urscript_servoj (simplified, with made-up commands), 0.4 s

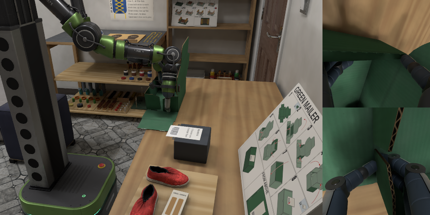R joints -14 33 48 -26 -90 -76, 620 -108 818, -4 21 -98, -1 98 21, 0, tips 0 -6 142, 12 8 147, -12 8 147. L joints -23 1 86 -71 -37 -104, 616 114 869, 58 12 -81, 79 18 59, 74, tips 0 48 145, 12 -42 146, -12 -44 147. Torso joints 695. Base. Camera 795 -1217 1378, -17 88 -44, 98 18 -1
right: servoj([-0.2411, 0.5681, 0.8462, -0.4617, -1.5676, -1.3201])
right: rq_move(255)
right: set_thumb([0.000, -0.006, 0.142])
right: set_index([0.012, 0.008, 0.147])
right: set_middle([-0.012, 0.008, 0.147])
left: servoj([-0.3959, 0.0118, 1.5078, -1.2309, -0.6371, -1.8068])
left: rq_move(105)
left: set_thumb([0.000, 0.048, 0.145])
left: set_index([0.012, -0.042, 0.146])
left: set_middle([-0.012, -0.044, 0.147])
set_torso([0.695])
set_base([0.000, 0.000, 0.0000])

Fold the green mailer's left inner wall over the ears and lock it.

right: servoj([-0.2422, 0.5809, 0.7933, -0.4654, -1.5495, -1.3094])
right: set_thumb([0.000, 0.004, 0.138])
right: set_index([0.012, -0.005, 0.141])
right: set_middle([-0.012, -0.005, 0.141])
left: servoj([-0.3810, 0.0126, 1.4727, -1.2469, -0.5849, -1.7979])
left: rq_move(132)
left: set_thumb([0.000, 0.044, 0.146])
left: set_index([0.012, -0.045, 0.147])
left: set_middle([-0.012, -0.044, 0.146])
set_torso([0.694])
set_base([0.000, 0.000, 0.0002])
